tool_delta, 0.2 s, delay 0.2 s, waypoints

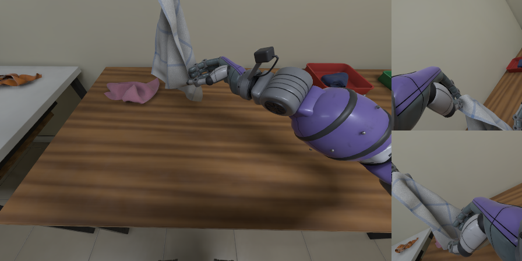R -7 226 362, -94 31 12, 13 0 99, 32, tips 15 24 124, 21 71 125, 4 72 126, -12 72 121. L -74 44 410, 24 89 39, -47 46 -76, 0, tips 17 -45 122, 21 -58 126, 6 -53 123, -13 -51 122. Base. Head 0 52. Camera 436, 0 78 62, 100 0 0

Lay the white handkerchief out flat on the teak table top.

R497500515500500500501t500499500i500500500m500500499r500501500 L500500500500500500500t503467479i498527487m499509495 B500500500 E500500
